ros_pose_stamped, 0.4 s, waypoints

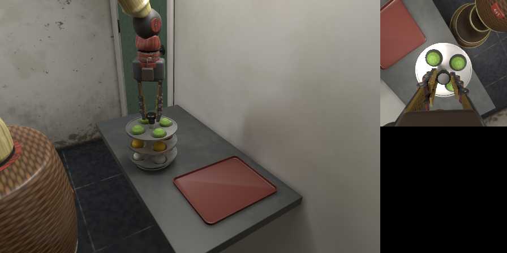R 494 16 954, 0 -1 -100, -77 64 0, 33. Base. Camera 87 -620 1323, 59 64 -49, 75 -66 4
pose: {position: {x: 0.4936, y: 0.0160, z: 0.9537}, orientation: {x: 0.423, y: -0.906, z: 0.002, w: 0.003}}
gripper: {position: 0.0332}
base: {forward: 0.0000, left: 0.0000, turn_left: 0.000}

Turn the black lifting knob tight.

pose: {position: {x: 0.4945, y: 0.0172, z: 0.9502}, orientation: {x: 0.415, y: -0.910, z: 0.002, w: 0.003}}
gripper: {position: 0.0504}
base: {forward: 0.0002, left: 0.0002, turn_left: 0.000}
